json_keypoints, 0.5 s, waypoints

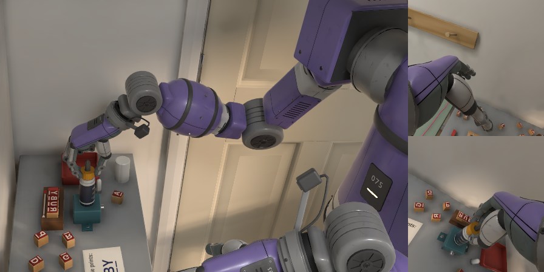R 407 -421 132, 0 -1 -100, 94 -35 0, 21, tips 14 29 124, 24 65 125, 6 65 125, -10 43 56. L 441 58 356, 26 -71 -65, -95 -31 -5, 96, tips 15 12 123, 21 -106 124, 4 -106 125, -13 -107 122. Base. Camera 696 442 884, -45 -69 -57, -88 46 14
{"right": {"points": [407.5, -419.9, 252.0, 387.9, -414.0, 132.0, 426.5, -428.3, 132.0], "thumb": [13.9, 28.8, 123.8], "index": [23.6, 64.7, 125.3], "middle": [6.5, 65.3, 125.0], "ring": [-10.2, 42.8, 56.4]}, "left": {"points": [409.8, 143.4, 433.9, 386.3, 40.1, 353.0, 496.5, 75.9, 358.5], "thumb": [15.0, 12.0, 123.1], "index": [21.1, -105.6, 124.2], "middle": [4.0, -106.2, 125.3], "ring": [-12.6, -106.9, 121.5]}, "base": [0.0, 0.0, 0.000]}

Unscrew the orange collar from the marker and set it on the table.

{"right": {"points": [407.6, -422.2, 254.0, 396.6, -429.4, 134.0, 418.8, -415.4, 134.0], "thumb": [17.8, 51.7, 115.8], "index": [21.9, 53.5, 121.9], "middle": [6.1, 54.0, 119.8], "ring": [-10.2, 42.0, 56.8]}, "left": {"points": [410.0, 143.5, 433.8, 386.5, 40.2, 352.9, 496.7, 76.1, 358.3]}, "base": [-0.5, -0.4, 0.000]}
